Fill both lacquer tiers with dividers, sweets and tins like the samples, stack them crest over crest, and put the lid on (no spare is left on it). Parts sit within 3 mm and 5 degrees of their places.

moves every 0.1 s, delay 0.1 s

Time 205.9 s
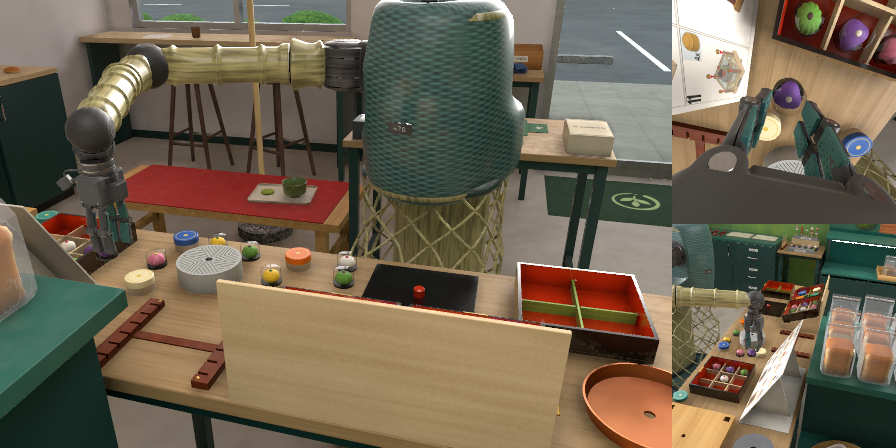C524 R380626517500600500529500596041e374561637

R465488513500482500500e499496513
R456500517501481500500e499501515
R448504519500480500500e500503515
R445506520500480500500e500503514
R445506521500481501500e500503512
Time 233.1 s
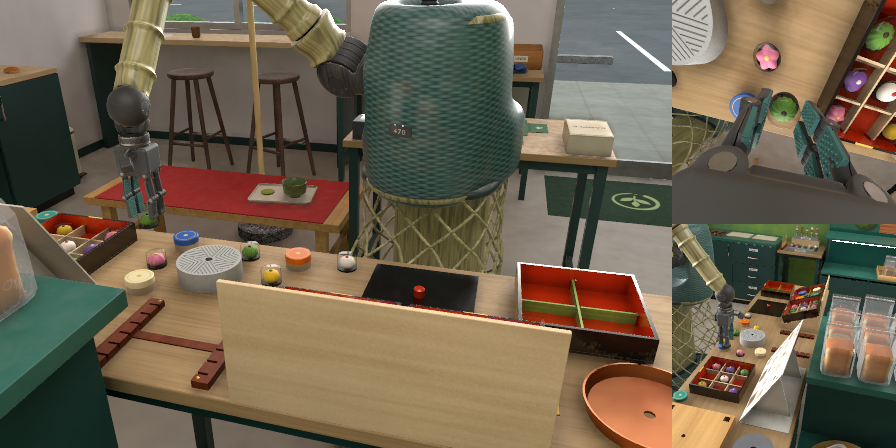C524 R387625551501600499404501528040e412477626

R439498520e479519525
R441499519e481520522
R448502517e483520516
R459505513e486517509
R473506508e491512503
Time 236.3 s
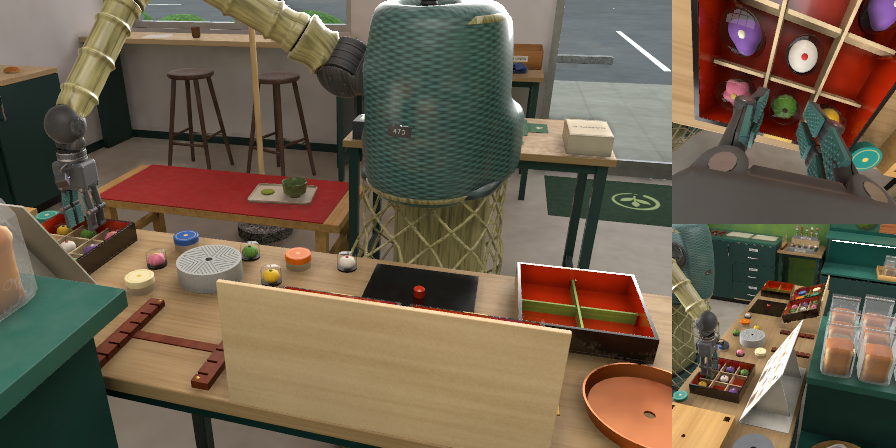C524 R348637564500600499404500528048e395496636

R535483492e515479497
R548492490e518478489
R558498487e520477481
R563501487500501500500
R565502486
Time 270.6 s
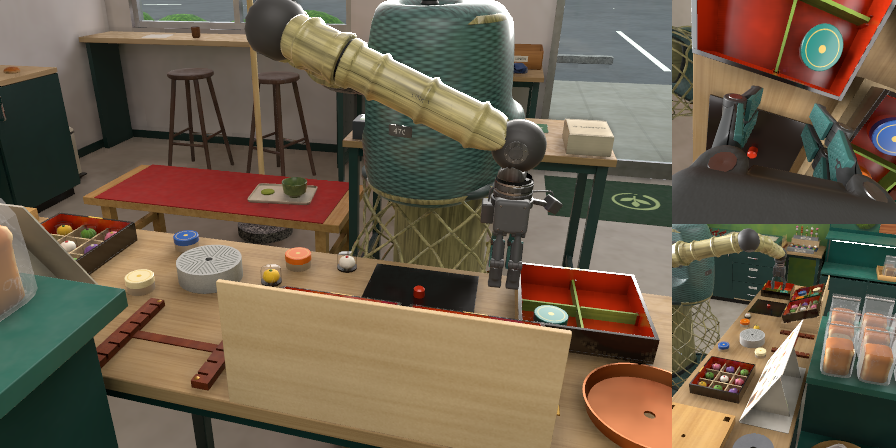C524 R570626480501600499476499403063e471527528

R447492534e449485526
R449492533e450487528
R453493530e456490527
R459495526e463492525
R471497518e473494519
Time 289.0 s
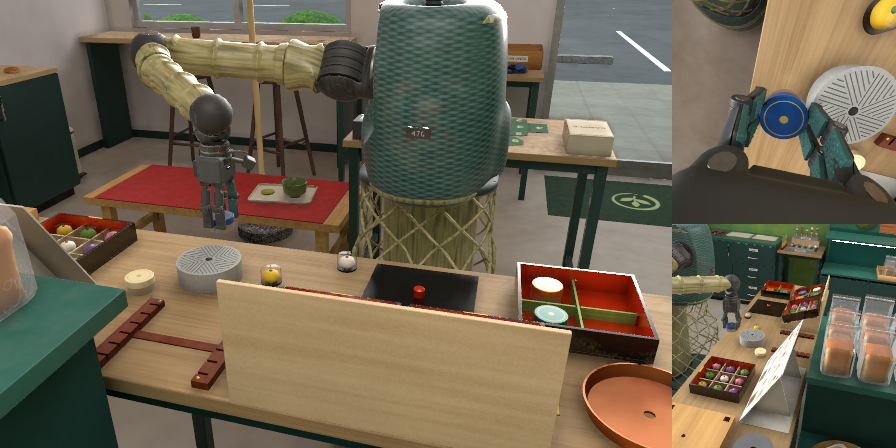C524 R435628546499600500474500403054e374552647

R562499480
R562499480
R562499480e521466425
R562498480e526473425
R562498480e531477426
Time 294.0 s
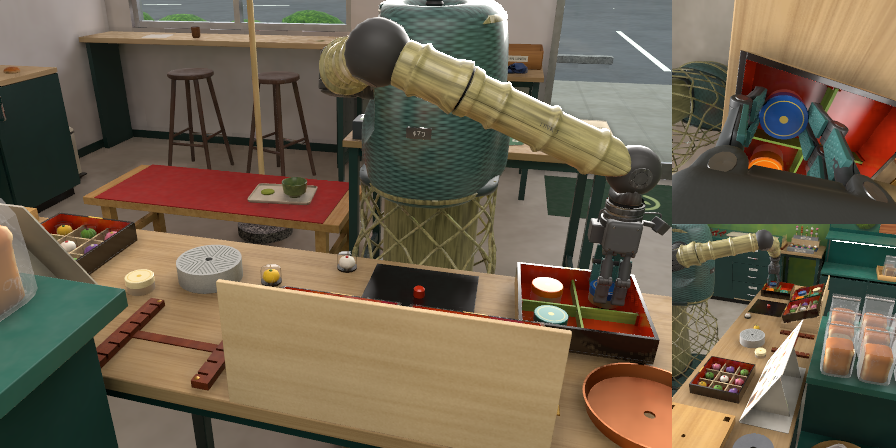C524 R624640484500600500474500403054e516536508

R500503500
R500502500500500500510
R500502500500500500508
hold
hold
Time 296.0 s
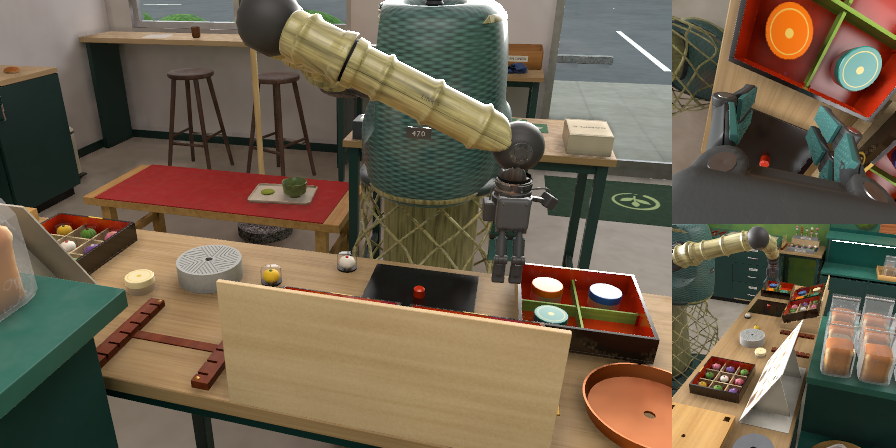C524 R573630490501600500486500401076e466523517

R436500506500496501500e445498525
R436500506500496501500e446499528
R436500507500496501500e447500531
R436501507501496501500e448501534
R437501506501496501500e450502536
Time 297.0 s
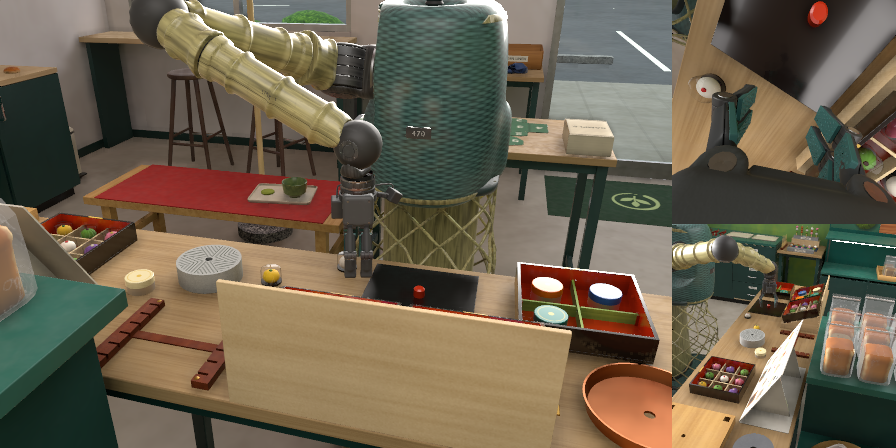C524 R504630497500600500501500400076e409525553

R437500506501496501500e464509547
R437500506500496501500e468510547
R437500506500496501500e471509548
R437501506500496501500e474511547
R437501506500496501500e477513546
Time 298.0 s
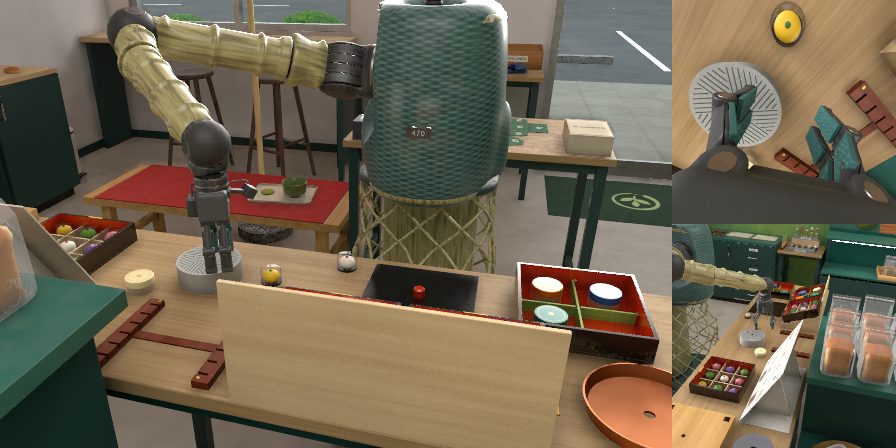C524 R436631504501600500516500401076e379538604

R437501506500496501500e492513531
R439502505500496501500e494511527
R448504505500497501500e496509520
R459506504500497501500e497509514
R473507502
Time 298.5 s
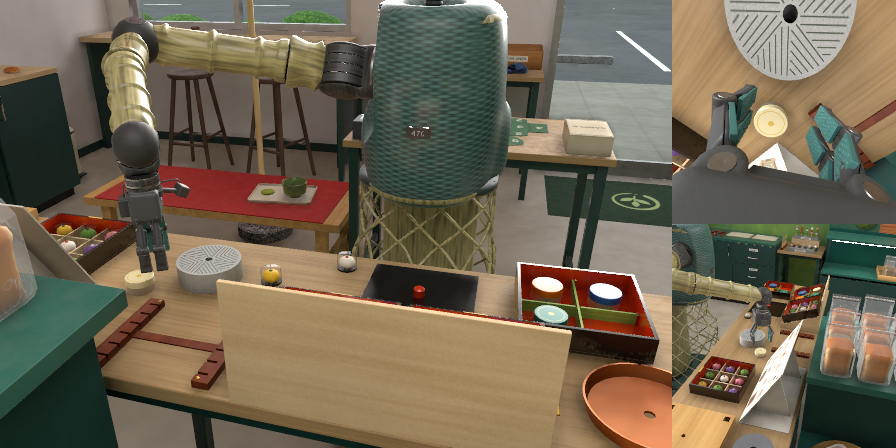C524 R403633508501600500523500403076e375544621

R485507500500499501500
R495504499
R499501499
R500499500
hold
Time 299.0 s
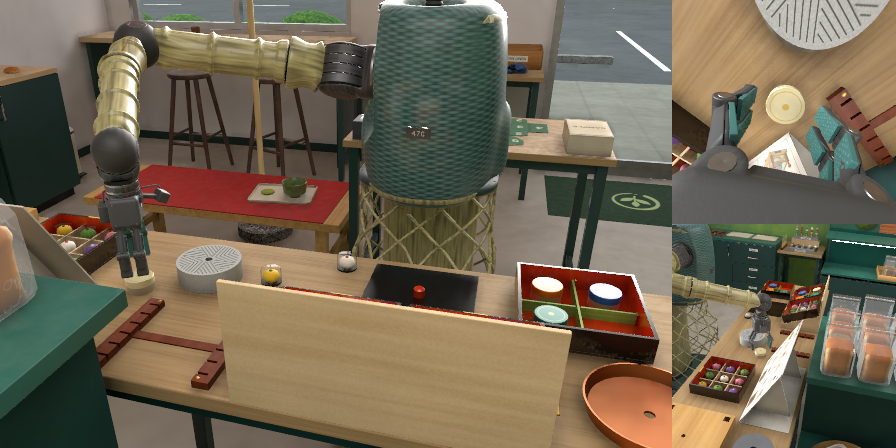C524 R395635508500600500525500403076e375546622

hold
hold
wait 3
R502499499
hold
hold
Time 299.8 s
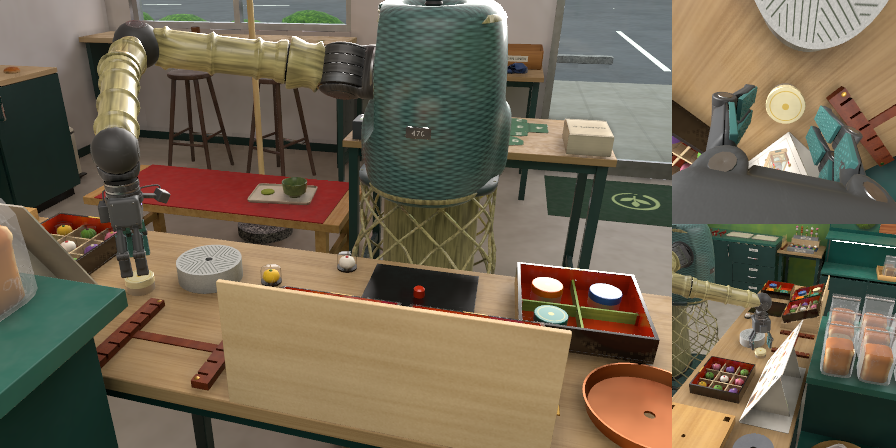C524 R395635508500600500525500403076e375546622

hold
R501505500
R501510500
R502516499
R502518499
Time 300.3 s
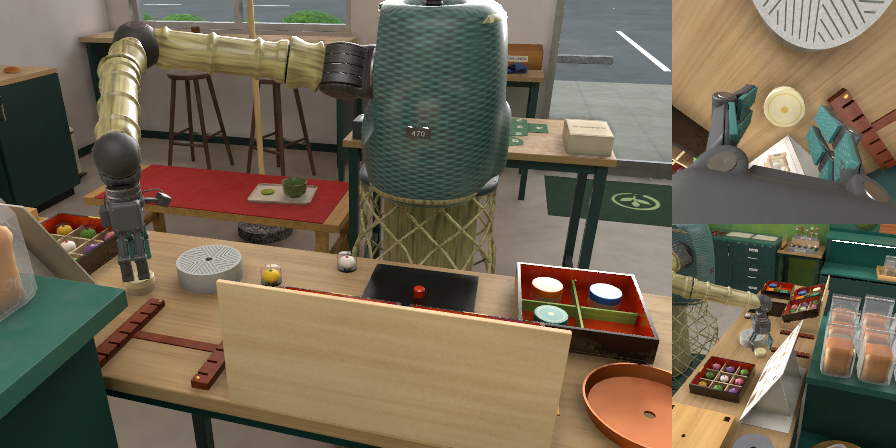C524 R395638508500600500525500403076e375546622

R502515499
R502510500500500500476
hold
hold
hold
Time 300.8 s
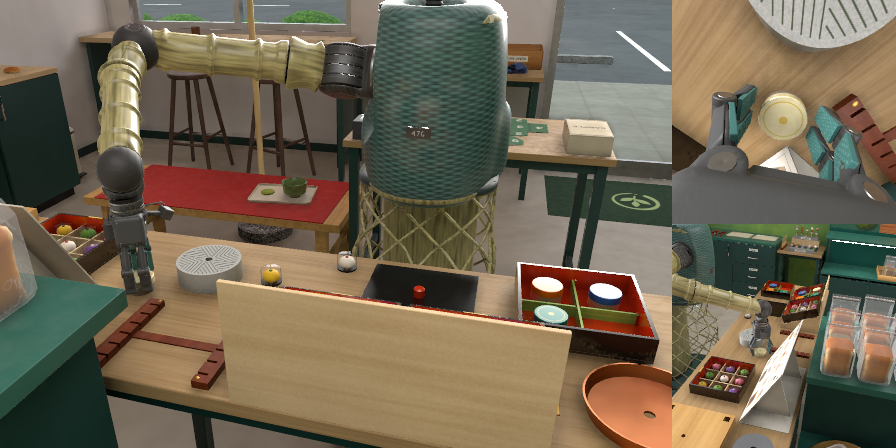C524 R396644508500600500525500403076e375547619

hold
hold
hold
hold
R501498500
R501492500500499500494
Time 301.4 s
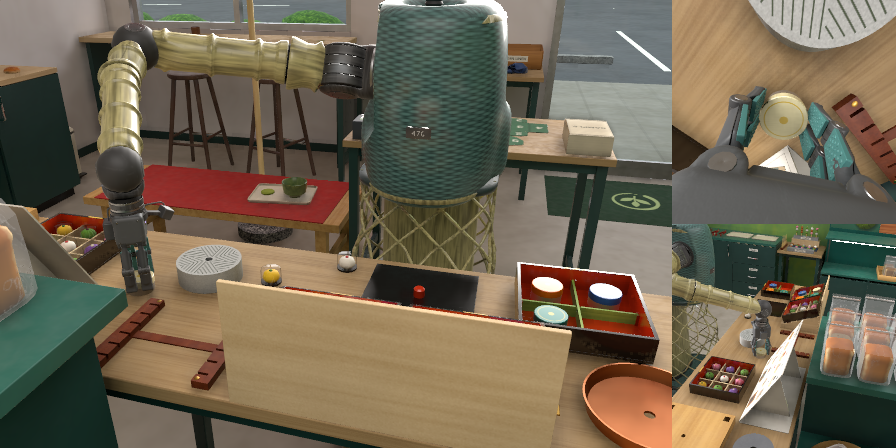C524 R396644508500600500525500403055e375547619

R501484500
R505474499
R512468498500499500500e501493502
R525471497500496500500e502493496
R537479496501494500500e503490489
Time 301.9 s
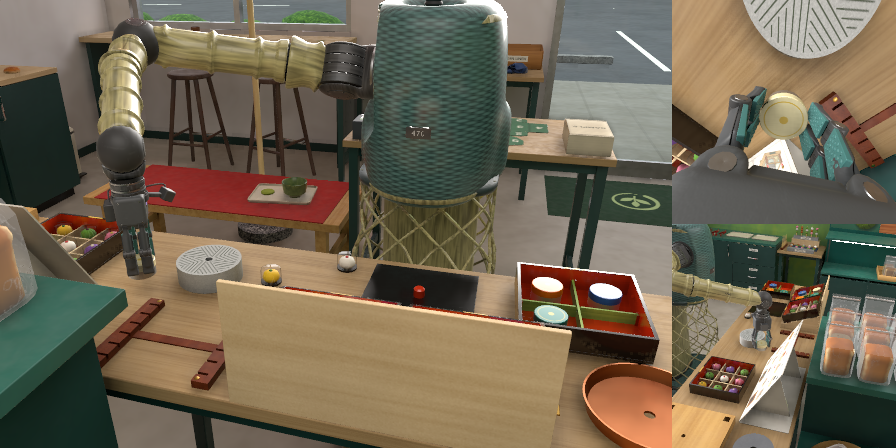C524 R399633507500600500527500404055e375545621

R549488495501493500500e504489482
R559494493500492500500e506488474
R563498493500492500500e507489470
R564498494500492500500
R564499494500492499500
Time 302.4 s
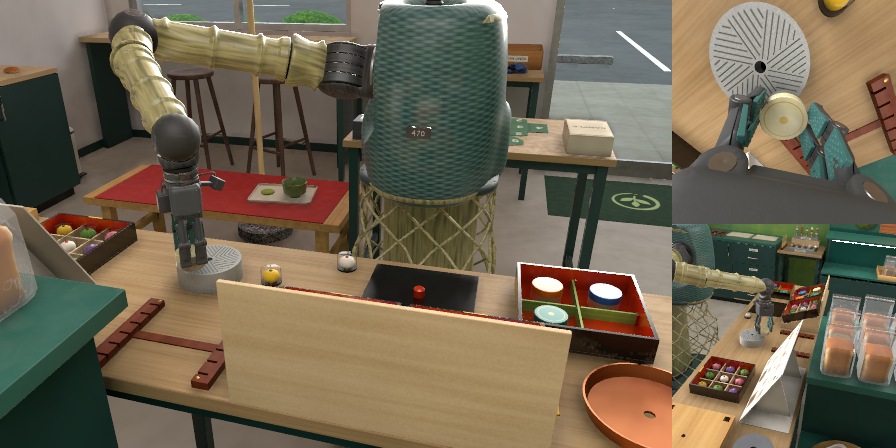C524 R428628504499600500540501409055e378539610

R565498493500492499500e514487460
R565498493500492499500e516489458
R564499493500491499500e519488456
R564499493500491499500e522487455
R564499493500492499500e526488453
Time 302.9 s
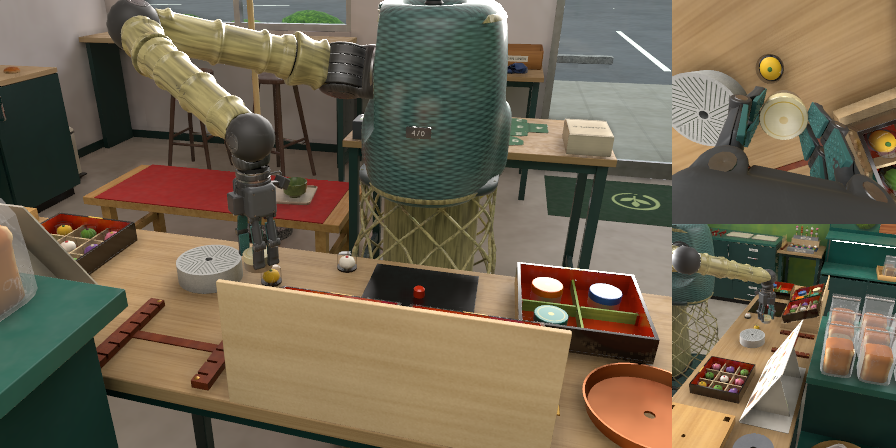C524 R462628501499600500554501416055e386531588

R565499493500492499500e528489453
R564498493500492499500e531492452
R564499492500492499500e534493452
R563499490499492499500e537494453
R563499488499492499500e541495454
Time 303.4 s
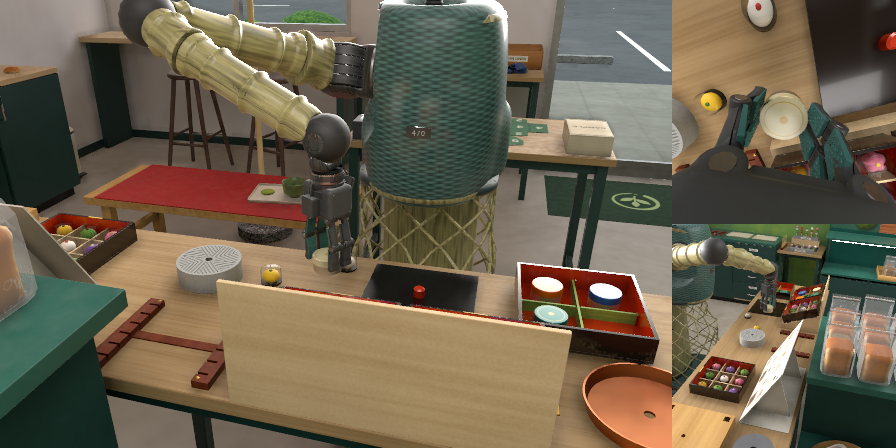C524 R497627497500600501566501425055e402525561

R562498486500492500500e543497455
R563498484500492500500e546499456
R562499482500492499500e547501459
R561499481499492499500e548502462
R561499479499492499500e549504464
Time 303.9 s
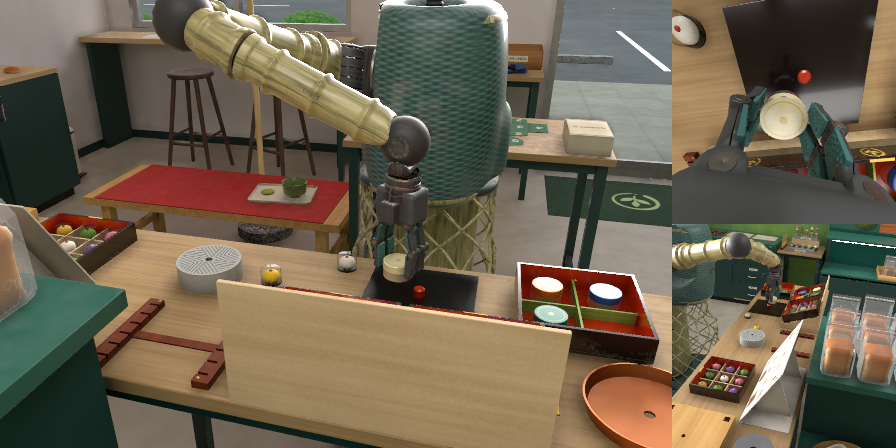C524 R530627489499600501577501436055e427524537

R561499479499492499500e551505467
R561499479500491499500e552506470
R560499479499491500500e553508472
R560498478499492500500e553509475
R561498479499492499500e554510478
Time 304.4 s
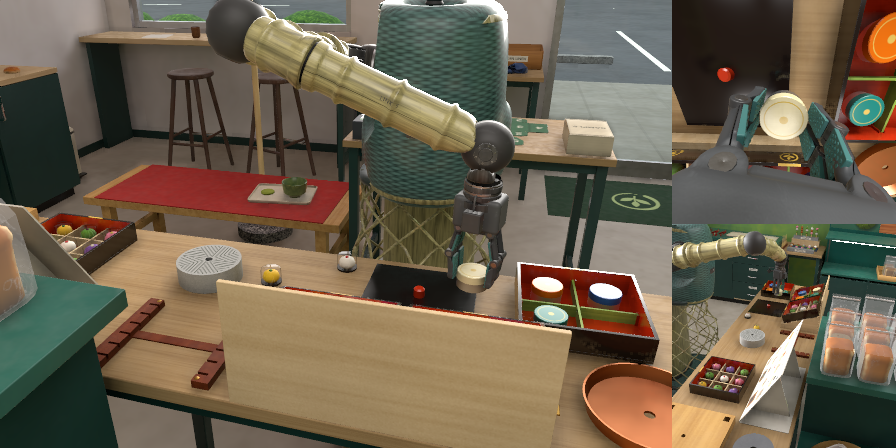C524 R563626478499600501586501449055e455527519

R561499479499492499500e555511481
R560499478499492500500e556512483
R560499478499492500500e557513486
R560499479499492499500e557513489
R557500480499492499500e555515492
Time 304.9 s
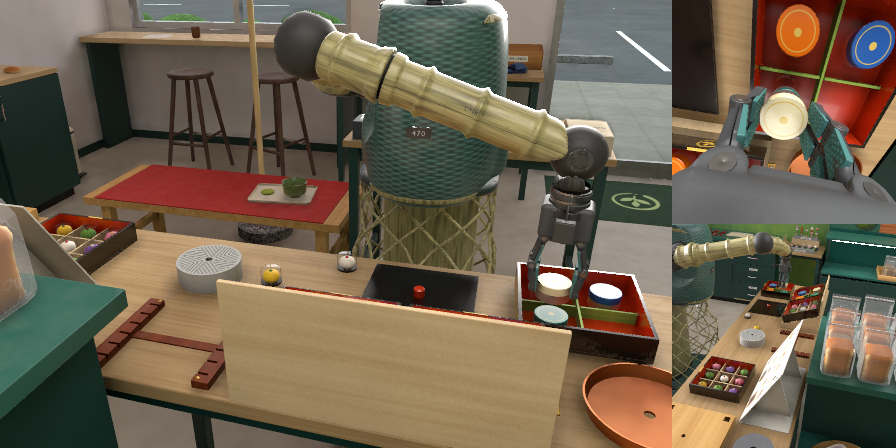C524 R595626467499600501593501463055e485533509

R549502482499493499500e549516494
R539506485499494500500e540515497
R525507489499495500500
R513506494
R504504497499499499500
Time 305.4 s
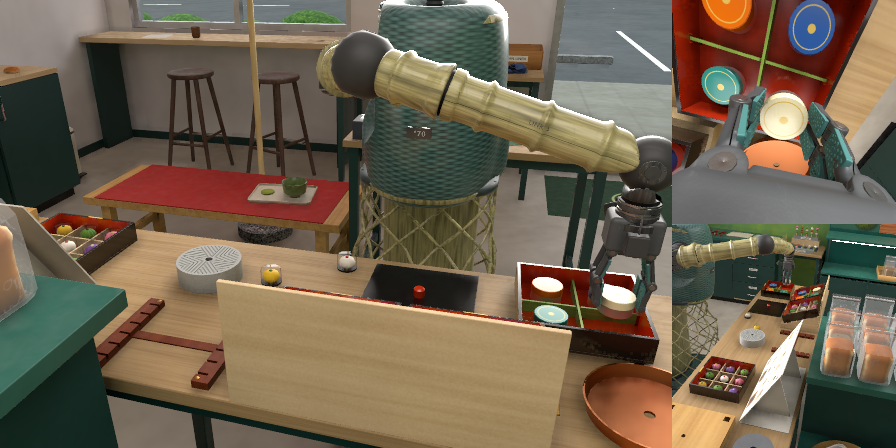C524 R617628460499600501596501474055e510541506

R501501498
R500500499
hold
hold
hold
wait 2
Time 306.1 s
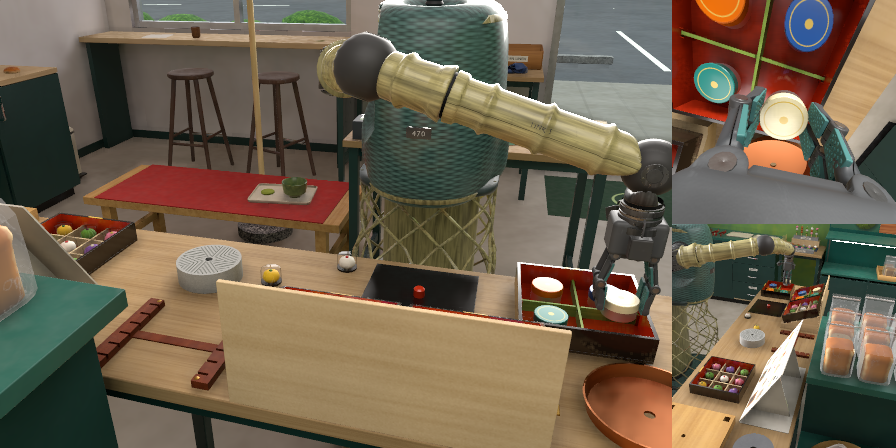C524 R618629459500600500597500474055e511542506

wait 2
R499500501
hold
R500500500
hold
R500501500
R500507500
R500515501
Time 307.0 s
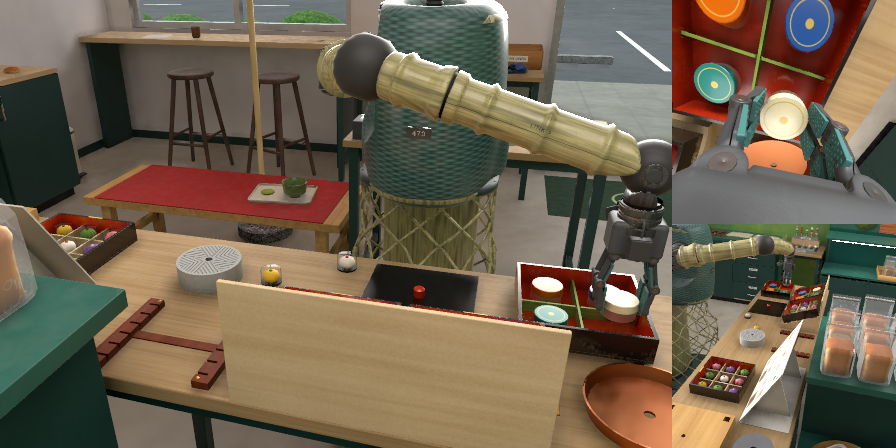C524 R617629459500600500597500474055e511542506

R500523501e501513498
R500526500e502518497
R500521500
R500513501
R500505501
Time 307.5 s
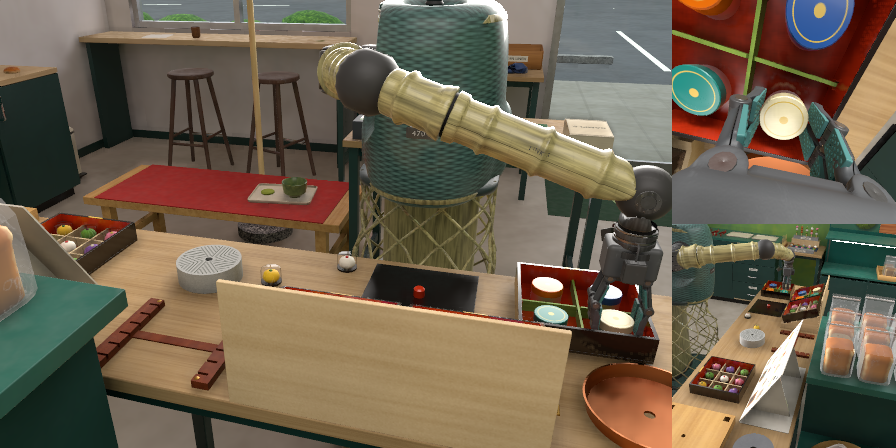C524 R617640459500600500597500474055e512548505

R500502500500500500510
R499502500500500500507
hold
hold
R500498500
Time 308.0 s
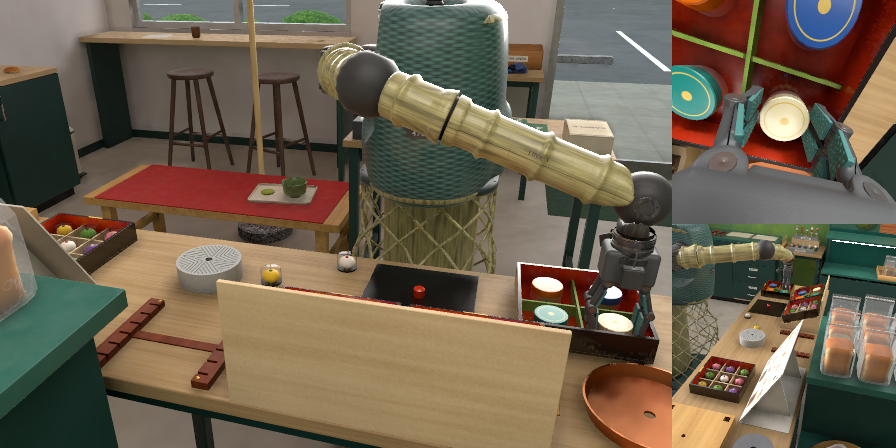C524 R617642459500600500597500474062e512549505

R500493500
R501486500
R502475502
R506467505e500483503
R515467512e508484503
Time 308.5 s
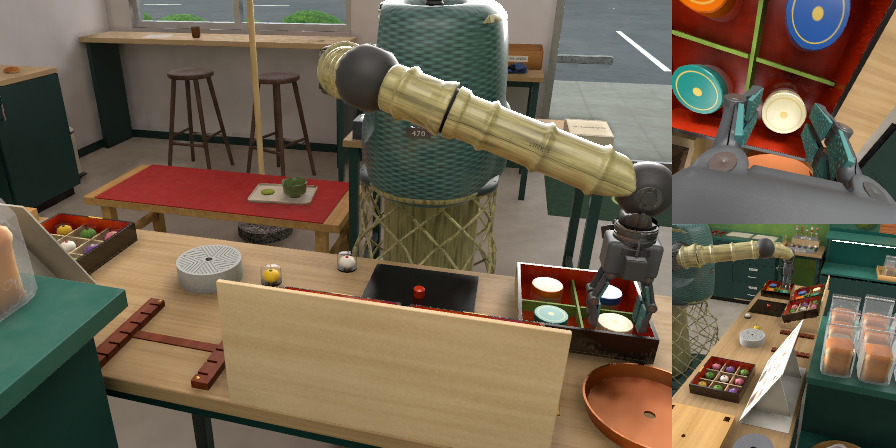C524 R618636460500600500597500474062e512545506

R525473519e516486504
R529478522e520488504
R527484521e519491504
R519489515e515493503
R511494509e509496502
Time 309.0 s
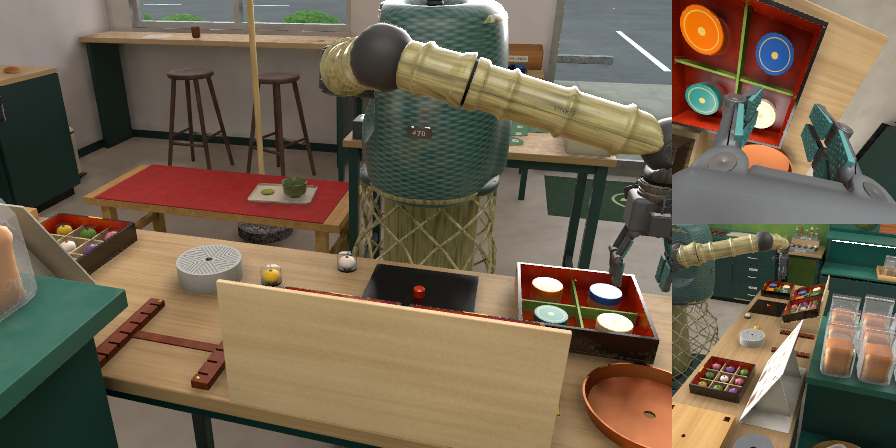C524 R631622470500600500597500474062e520537508

R506497504e504499501
R502499502
hold
hold
B499500499
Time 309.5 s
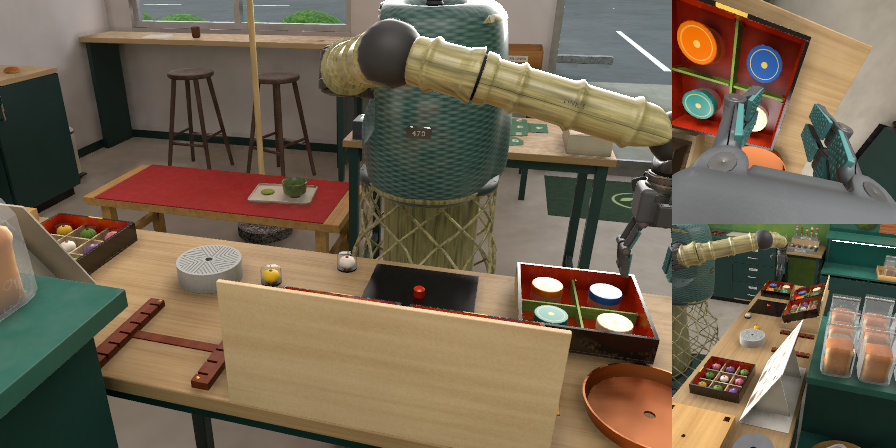C524 R633621471500600500597500474062e521537508

B492500489
B480500474
R499498502 B472501463
R499497503 B474501464
B484500478
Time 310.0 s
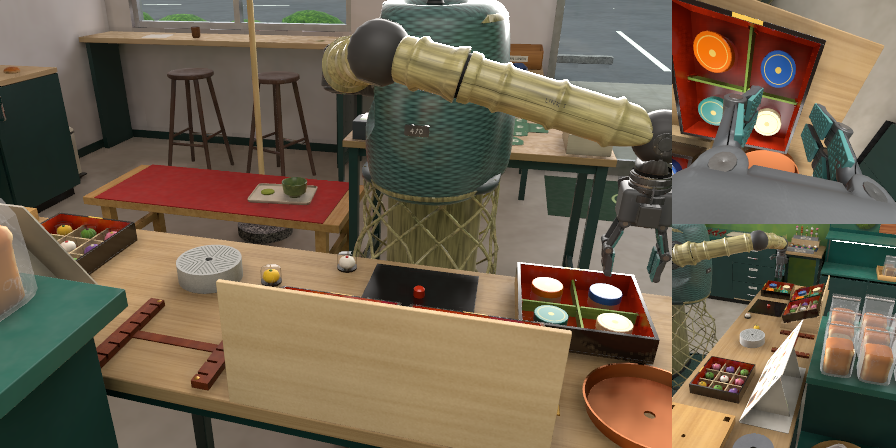C524 R622621475500600500594500466062e513537522

B495500487
R502503497 B502500478
R499500500 B504500461
B505500448
B505500444
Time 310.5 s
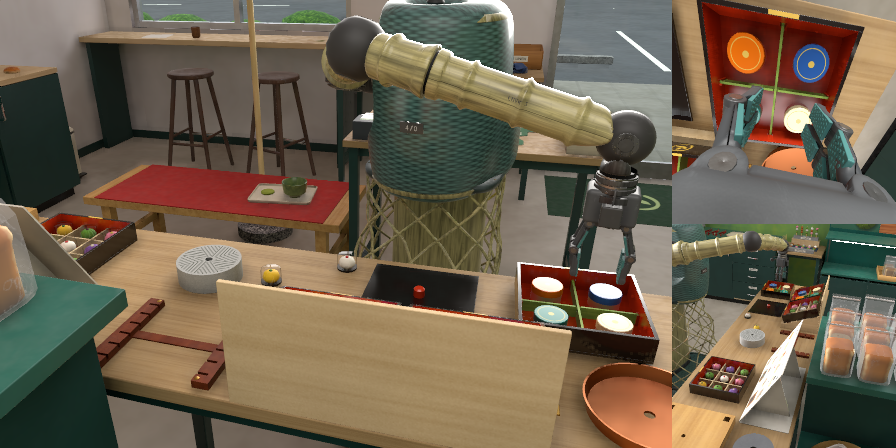C524 R604621470500600500590500457062e499537529

R500501499 B505500450
B503500464
B502500482
R502499501
R503500500
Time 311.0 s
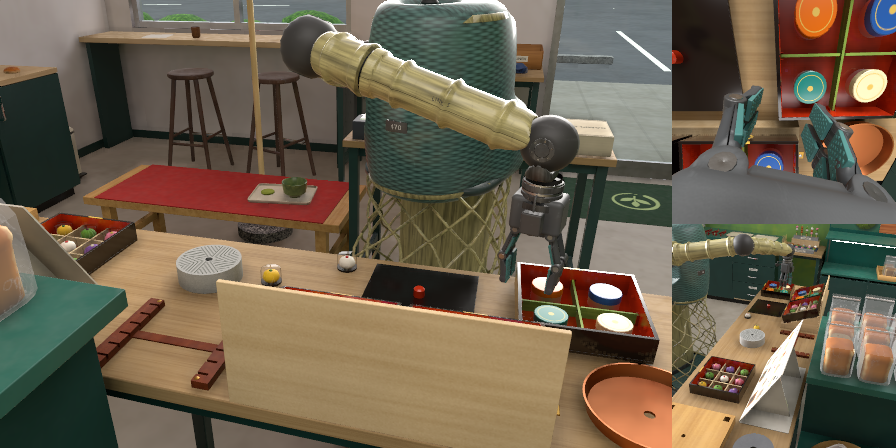C524 R579621465501600500584500445062e486537535

hold
hold
hold
hold
hold
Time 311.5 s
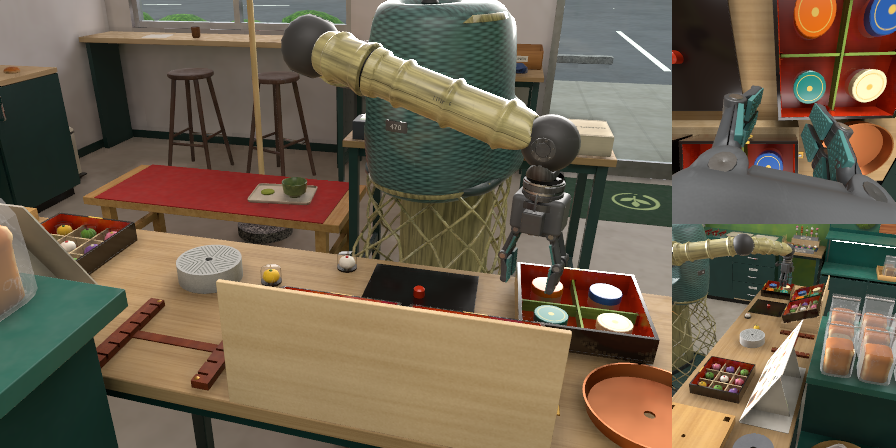C524 R580621465500600500584500445062e486537535

R500500502500505500500
R500500503500511500460
R501501506500521500460
R502501508500530500460e501491502
R503501511500537500471e501488503
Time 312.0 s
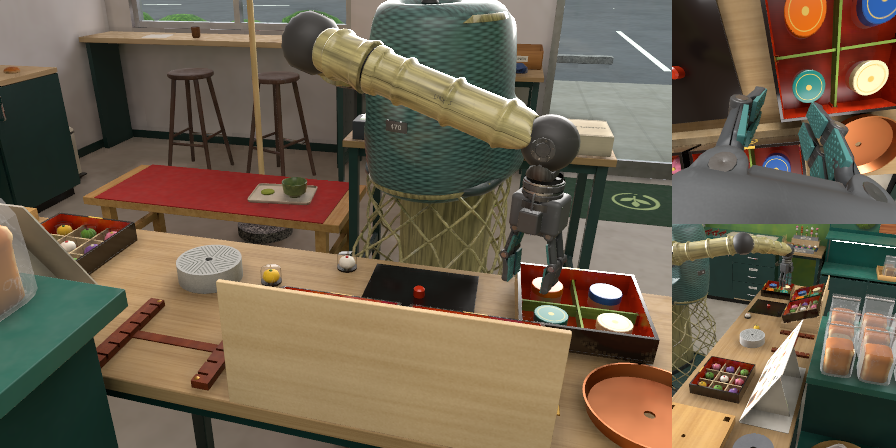C524 R580621466500600500573500432044e487534536

R502502513500539500500e501485504
R502502513500540500500e503484504
R503503513500541500500e505484504
R503502513500541500500e506482505
R503502514500540500500e507482505
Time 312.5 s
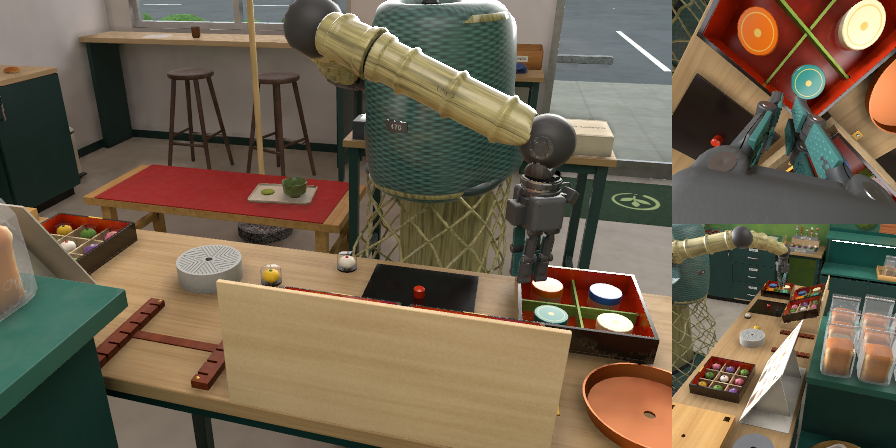C524 R582623473500600500510500400015e488527538

R503501514500540500500e505488503
R503502514500541500500e498497501
R502503513500541500500e499495502
R502503513500541500500e503491503
R503502513500541500500e499497501
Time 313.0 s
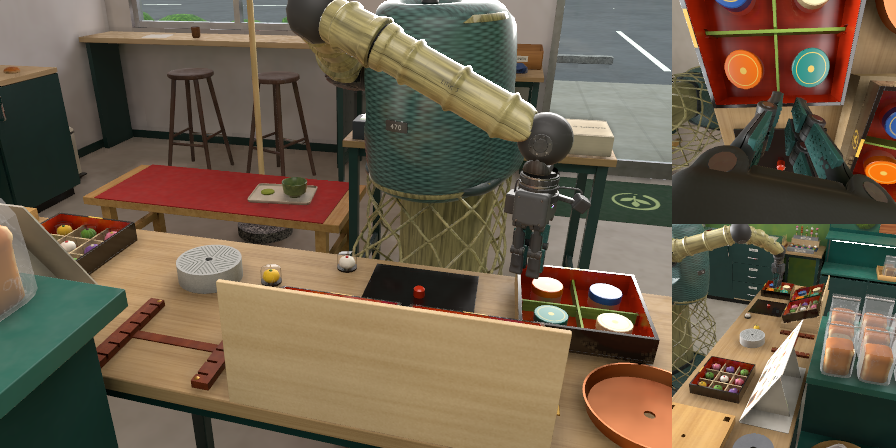C524 R583624480500600499439500421015e489521539

R503502514501540500500e500495502
R502502513501541500500e501494502
R503502513500540500500e498499501
R503502512500538500500e500496502
R502502511500534500500e505491503
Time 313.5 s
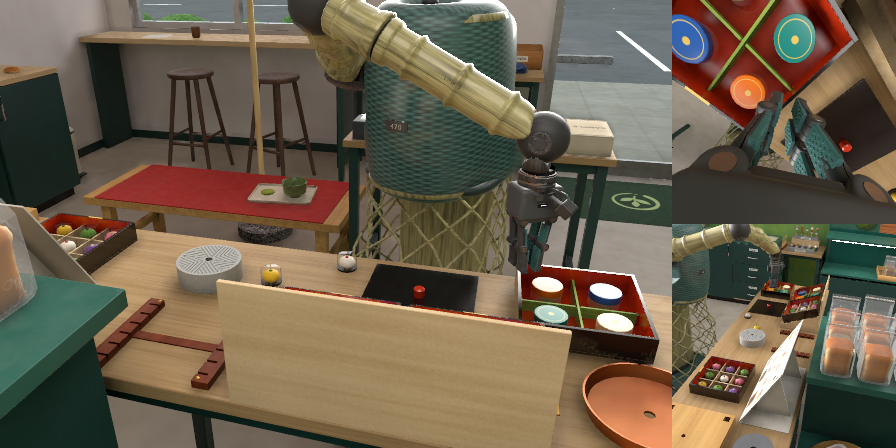C524 R585625487500600500401500484015e489518540

R502501507500525500500e500497501
R501501505500515500500e493508498
R500500502500507500500e493508498
R500500501500503500500
hold
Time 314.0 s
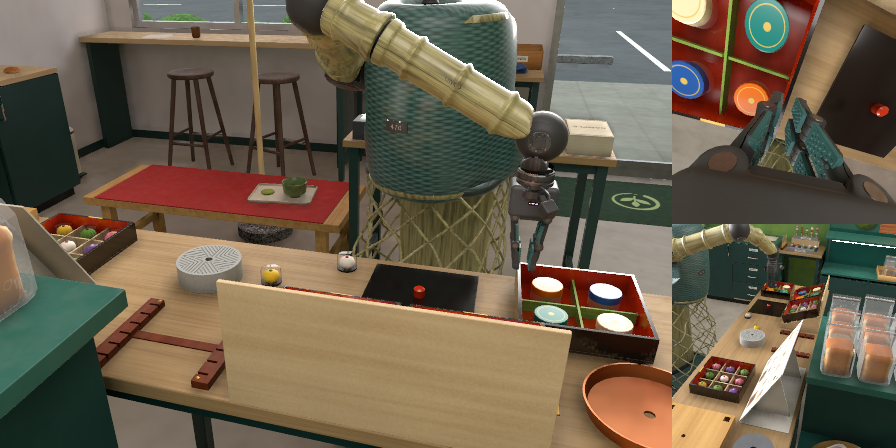C524 R585626491500600500403500524015e489518541

hold
hold
hold
hold
hold
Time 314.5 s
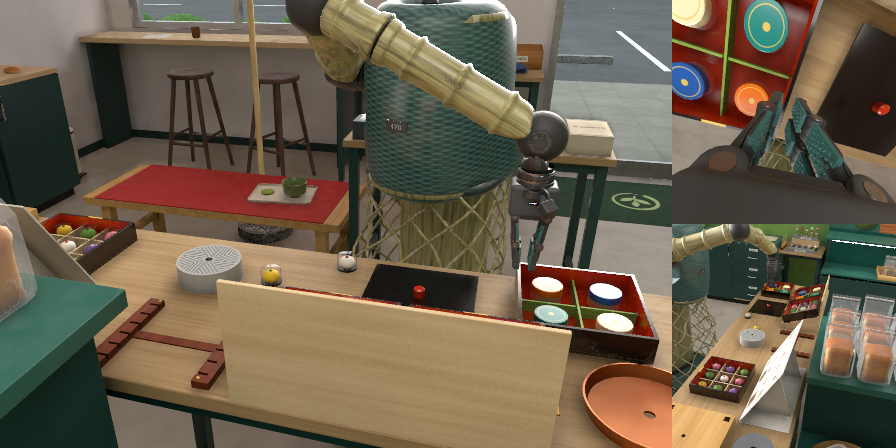C524 R586626491500600500403500525015e489518541

R499503500
R497507500e498507500
R497512500
R498516500
R499519500
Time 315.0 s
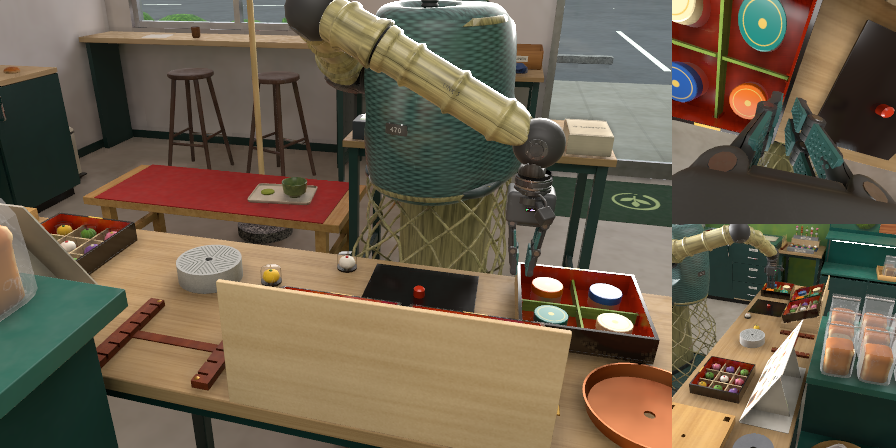C524 R585630491500600500403500525015e488520540

R500524500e503512495
R500524500e502515494
R499522500e502514495
R500515500e499513496
R501509501e495515496
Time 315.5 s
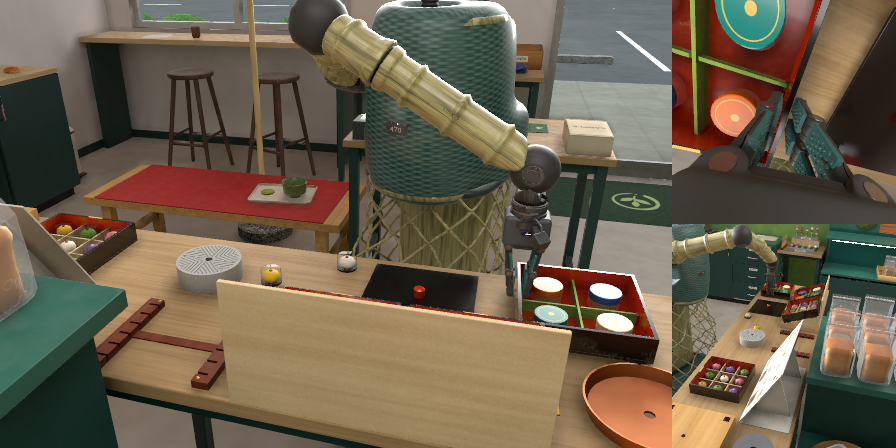C524 R585642491500600500403500525015e490526538

R500504501e493513497
Re494510498
R500500500
R500500500
hold
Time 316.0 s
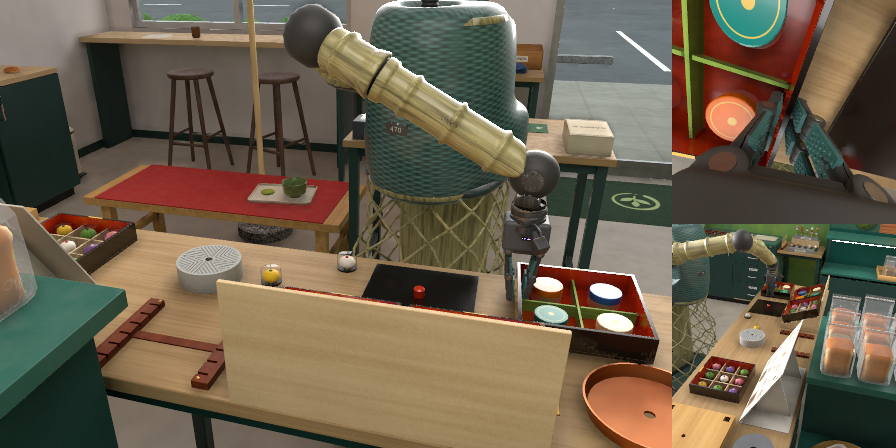C524 R585643491500600500403500525015e487532536

R500500500500501500485
hold
hold
hold
R500497500
R500493500
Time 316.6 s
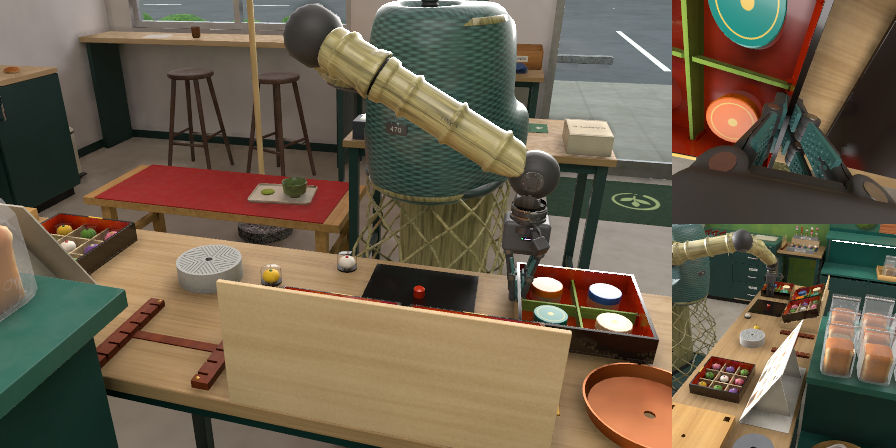C524 R585643491500600500403500526005e487532536

R499487501
R496481502e491492504
R491478502
R483476504
R475478507
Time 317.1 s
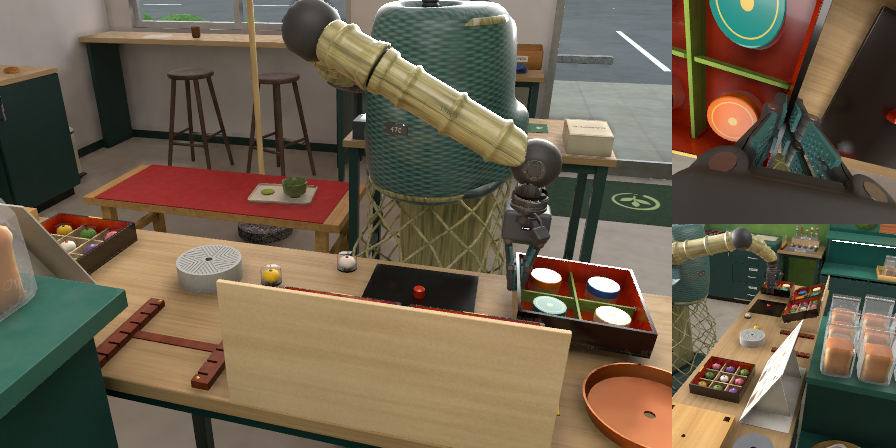C524 R583637491498600501403498526005e486529538

R468481508499500498500e464487513
R464485509e460491514
R461485510
R460484511
R460483511e459488521
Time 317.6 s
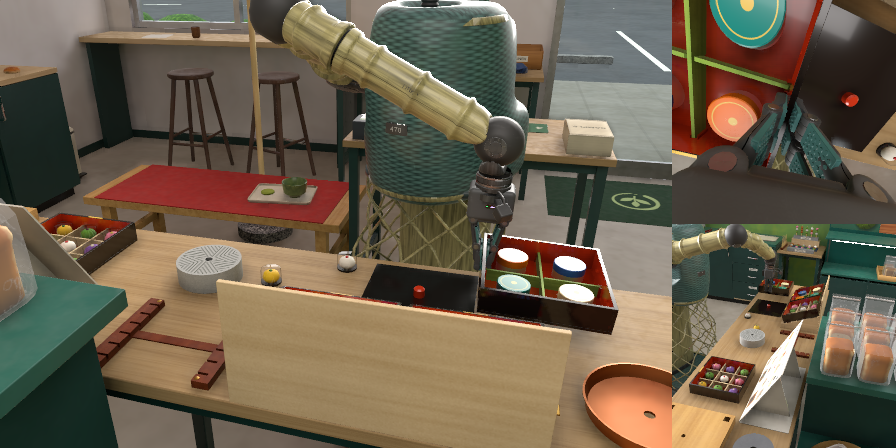C524 R563627497498600501403498525005e465519547

R460485510499501498500e458491522
R459485510e460491523
R460484510e461490525
R461484510e462491526
R460484510e463492528
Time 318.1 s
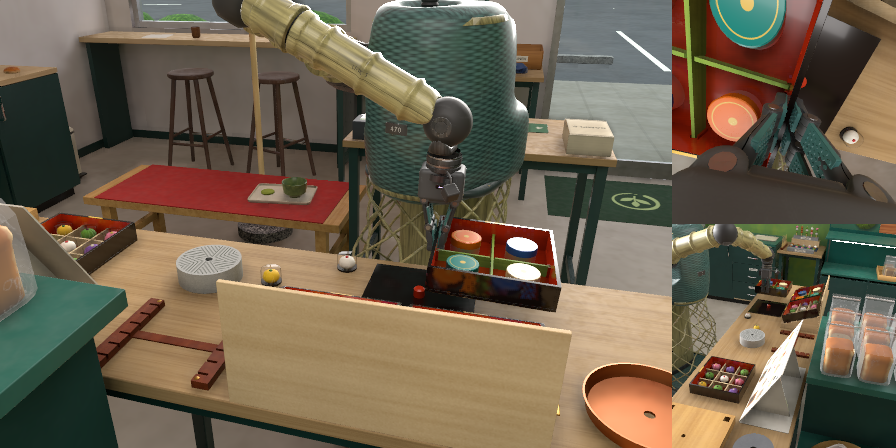C524 R544621502498600501403498526006e450515556

R460484510e464492529
R460484511e465493530
R460484511e465494531
R460484510e466496532
R460484510e467497533
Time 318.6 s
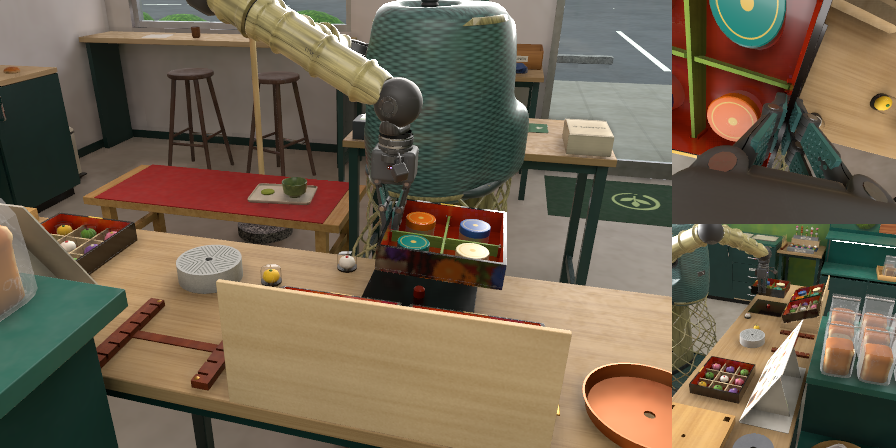C524 R522613507498600501403498526006e432510571

R460484510e468497535
R460484511e469498536
R461484510e471499536
R460484510499501498500e472500536
R460484510e473500537
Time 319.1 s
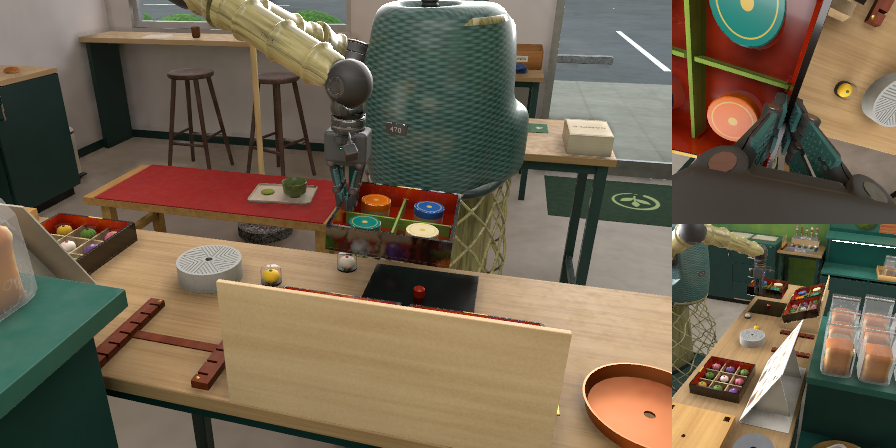C524 R501606513498600501403498526006e417508588

R461484510e474501537
R463485510e477503535
R467486509
R475489506
R484492504
